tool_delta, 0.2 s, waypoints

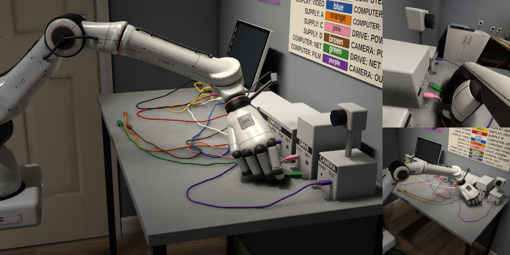R 212 529 1226, 41 91 2, 2 1 -100, 1, tips 25 50 154, 25 84 156, 9 62 105, -14 57 94, -30 55 84. Base. Camera 1327, 0 31 95, 100 1 0

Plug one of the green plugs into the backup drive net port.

R500500501500500500499t499502501i500498501m500500500r500500500l500500500 B500500500
